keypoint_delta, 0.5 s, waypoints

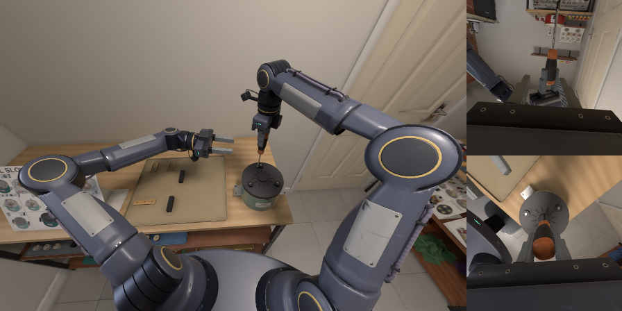R 109 383 426, 1 100 -2, 57 1 82, 28. L -11 403 419, 99 5 -11, 11 0 99, 48. Base. Camera 1592, 0 74 68, 100 0 0

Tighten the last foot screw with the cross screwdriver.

R519501533544499508462499500 L500500500500500500500500500 B500500500
